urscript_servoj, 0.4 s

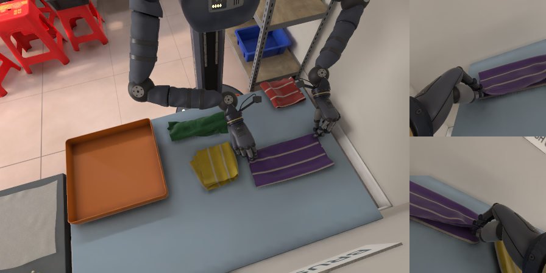R joints 34 26 -75 100 -25 -64 95, 551 -23 24, 47 19 -86, 88 -9 46, 0, tips 16 40 125, 25 49 125, 6 49 126, -10 43 56, -22 42 51. L joints 26 60 -67 107 -30 -36 119, 537 248 22, 46 -30 -83, -89 -16 -43, 0, tips 15 -42 126, 24 -50 126, 7 -48 126, -10 -43 56, -22 -42 51. Torso joints 706. Base. Camera 829 -262 847, -44 10 -89, 28 96 -3
servoj([0.6016, 0.4456, -1.3125, 1.7469, -0.4341, -1.1199, 1.6631]) # right
rq_move(255) # right
set_thumb([0.016, 0.040, 0.125]) # right
set_index([0.025, 0.049, 0.125]) # right
set_middle([0.006, 0.049, 0.126]) # right
set_ring([-0.010, 0.043, 0.056]) # right
set_little([-0.022, 0.042, 0.051]) # right
servoj([0.4598, 1.0505, -1.1720, 1.8615, -0.5267, -0.6310, 2.0781]) # left
rq_move(255) # left
set_thumb([0.015, -0.042, 0.126]) # left
set_index([0.024, -0.050, 0.126]) # left
set_middle([0.007, -0.048, 0.126]) # left
set_ring([-0.010, -0.043, 0.056]) # left
set_little([-0.022, -0.042, 0.051]) # left
set_torso([0.706])
set_base([0.000, 0.000, 0.0000])

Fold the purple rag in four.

rq_move(197) # right
set_thumb([0.015, 0.029, 0.124]) # right
set_index([0.024, 0.065, 0.125]) # right
set_middle([0.006, 0.065, 0.125]) # right
set_ring([-0.010, 0.040, 0.065]) # right
set_little([-0.021, 0.039, 0.056]) # right
servoj([0.4571, 1.0520, -1.1713, 1.8636, -0.5296, -0.6317, 2.0800]) # left
rq_move(198) # left
set_thumb([0.015, -0.029, 0.124]) # left
set_index([0.024, -0.066, 0.126]) # left
set_middle([0.007, -0.063, 0.125]) # left
set_ring([-0.010, -0.041, 0.063]) # left
set_little([-0.021, -0.040, 0.056]) # left
set_base([0.000, 0.000, -0.0003])
